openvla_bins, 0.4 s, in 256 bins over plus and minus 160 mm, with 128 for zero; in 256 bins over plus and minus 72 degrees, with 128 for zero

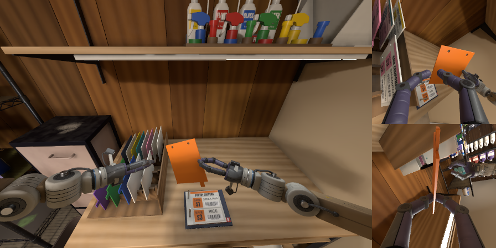R 61 144 485, -90 -24 37, -40 11 -91, 0, tips 0 -6 145, 0 7 145. L -146 156 485, 70 -3 71, 60 -52 -61, 12, tips 0 14 146, 0 -14 147. Base. Head -2 32. Camera 1502, 0 -85 -53

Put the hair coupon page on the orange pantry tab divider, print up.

138 160 128 171 159 101 0 128 128 128 128 128 128 113 117 146 107 98 164 25 128 128 128 128 128 128 128 128 128 128 128
